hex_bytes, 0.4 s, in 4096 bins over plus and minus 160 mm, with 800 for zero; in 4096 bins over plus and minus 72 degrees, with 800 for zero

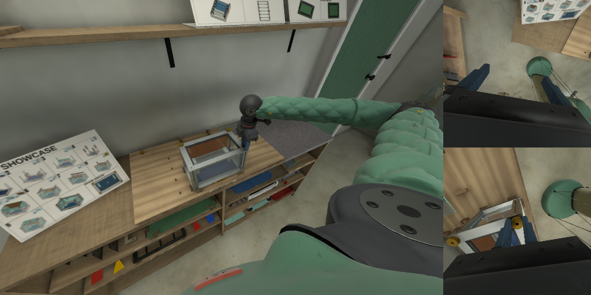R 113 483 519, 0 100 0, 36 0 -93, 22. L -734 102 37, 0 100 0, 89 0 45, 110. Base. Head -27 43. Camera 1535, 0 69 72, 100 0 0

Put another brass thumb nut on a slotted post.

7FA80280180080552EB017FF7FB802800800800000800800800800800
